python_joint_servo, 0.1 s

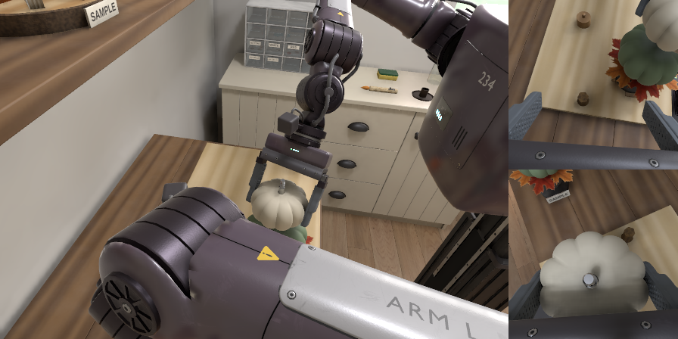R joints 110 20 -105 115 -45 -4 -59, 422 119 239, 23 52 -82, 92 -40 0, 98. L joints 114 61 -118 88 -60 46 -142, 530 256 250, 1 -65 -76, -100 -3 0, 110. Torso joints 766. Camera 445 497 649, 5 -75 -66, -99 -11 5
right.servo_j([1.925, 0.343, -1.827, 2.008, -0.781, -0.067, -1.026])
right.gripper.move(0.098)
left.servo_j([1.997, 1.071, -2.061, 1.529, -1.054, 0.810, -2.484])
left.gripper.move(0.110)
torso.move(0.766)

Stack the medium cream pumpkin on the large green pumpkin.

right.servo_j([1.897, 0.331, -1.874, 2.006, -0.736, -0.110, -1.047])
right.gripper.move(0.087)
left.servo_j([1.998, 1.072, -2.060, 1.530, -1.055, 0.810, -2.484])
